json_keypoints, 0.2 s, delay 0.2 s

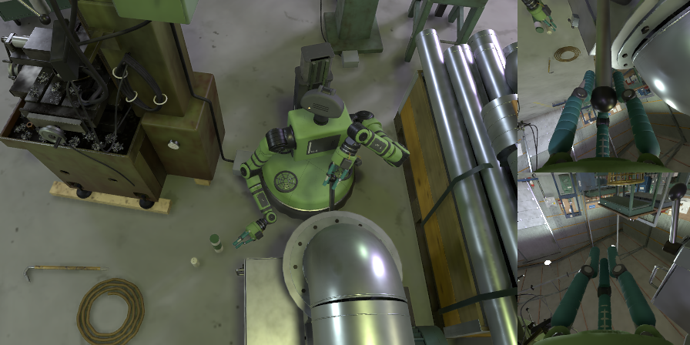R 408 -505 297, 46 -89 5, 80 38 -47, 14. L 416 -85 844, 46 -53 -71, 77 64 3, 31. Camera 1004 -455 2234, -45 7 -89, 21 98 -3
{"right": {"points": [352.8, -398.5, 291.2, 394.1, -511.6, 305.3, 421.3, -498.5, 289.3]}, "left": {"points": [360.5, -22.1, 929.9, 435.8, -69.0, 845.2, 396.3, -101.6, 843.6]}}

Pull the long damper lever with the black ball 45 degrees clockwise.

{"right": {"points": [353.0, -398.4, 290.2, 394.1, -511.6, 304.2, 421.4, -498.5, 288.3]}, "left": {"points": [344.5, -112.0, 923.2, 413.9, -142.8, 829.7, 398.4, -154.9, 824.4]}}
